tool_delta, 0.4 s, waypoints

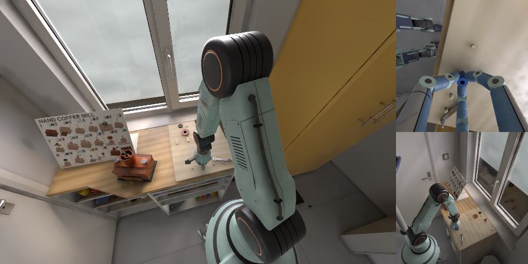R 26 694 349, 1 100 -1, -4 1 100, 13, tips 0 -13 146, 13 7 145, -14 8 146. Base. Camera 733, 0 76 65, 100 0 0

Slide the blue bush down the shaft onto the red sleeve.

R507500473500500500487t500512494i486492492m515491491 B500500500
